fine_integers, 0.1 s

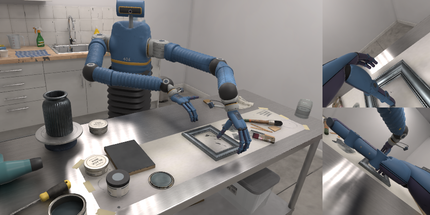R 647 549 24, 22 37 -90, 66 62 42, 80, tips 143 16 43, 23 111 142, 6 111 142, -11 112 137. L 888 760 52, 4 -12 -99, -68 -73 7, 110, tips 15 21 141, 23 -105 143, 6 -103 142, -11 -106 138. Camera 1889 615 647, -90 -16 -42, -20 98 6
64683,54947,2373,11511,27799,6785,7988,14290,1576,4286,2276,11077,14224,577,11051,14197,-1085,11150,13721,88789,76032,5208,28292,-11010,1193,11037,1484,2129,14090,2283,-10470,14252,587,-10346,14237,-1085,-10576,13799

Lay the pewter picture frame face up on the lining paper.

62767,54647,6982,11510,27822,6733,8013,14290,1579,4278,2276,11069,14232,606,11094,14215,-1077,11124,13756,87507,76418,9873,28302,-11013,1211,11620,1484,3129,13590,2283,-11470,13952,587,-11546,13937,-1085,-11576,13499
